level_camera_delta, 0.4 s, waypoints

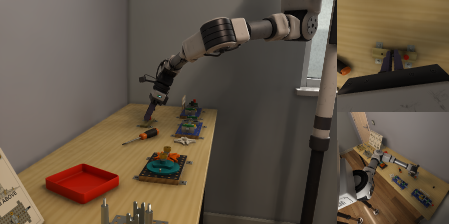R -78 321 1268, -40 91 -6, -12 1 99, 8. Base. Camera 350, 1 23 97, 100 -3 0

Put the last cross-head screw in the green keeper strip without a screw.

R524458496500500500492 B500500500
